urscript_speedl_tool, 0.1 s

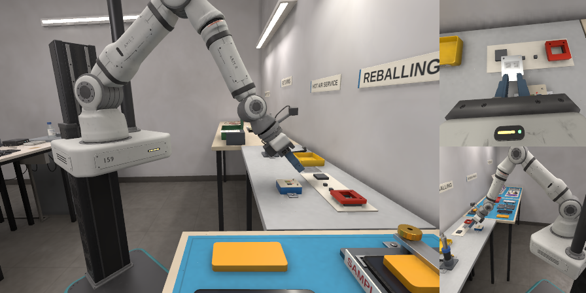R 230 201 608, 62 78 -3, -4 -1 -100, 18. Camera 1056, -1 21 98, 100 3 0

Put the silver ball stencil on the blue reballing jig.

speedl(in_tool([-0.154, 0.112, -0.094, 0.00, 0.00, 0.00]), a=5)
rq_move(221)
